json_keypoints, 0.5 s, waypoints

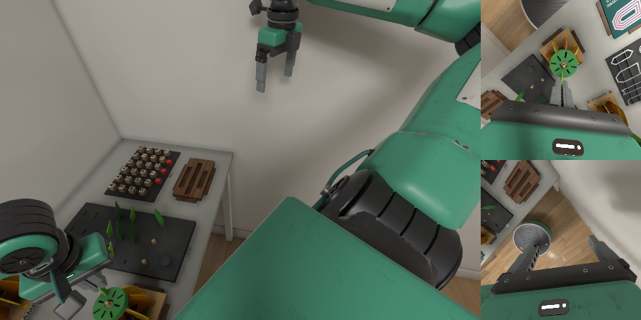R 410 -527 403, 0 0 -100, 0 -100 0, 110. L 400 34 182, 0 0 -100, 23 97 -1, 2. Base. Camera 109 -62 655, 47 -52 -71, -74 -67 0
{"right": {"points": [410.0, -527.1, 522.5, 409.7, -461.9, 402.6, 409.7, -591.9, 402.4]}, "left": {"points": [399.9, 34.5, 302.5, 402.0, 44.5, 182.4, 397.0, 23.4, 182.5]}, "base": [0.0, 0.0, 0.000]}

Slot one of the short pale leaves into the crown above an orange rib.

{"right": {"points": [410.5, -526.7, 522.6, 410.1, -461.6, 402.7, 410.1, -591.6, 402.5]}, "left": {"points": [400.8, 33.2, 299.0, 403.5, 52.1, 179.1, 395.0, 16.1, 179.0]}, "base": [0.1, 0.0, -0.001]}
